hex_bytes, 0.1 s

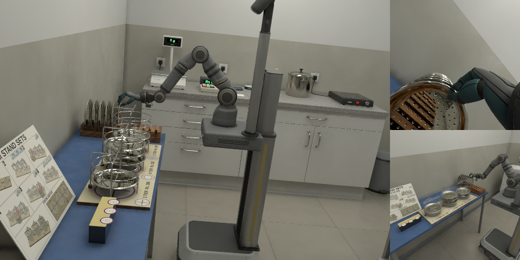R -352 511 2054, -69 72 -1, -72 -69 -2, 0, tips 12 35 105, 16 46 105, 3 46 105. Base. Camera 1511, 3 29 96, 99 -10 0

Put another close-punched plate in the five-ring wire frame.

8028397C6800800800FFF800800800800800800800800800800800800
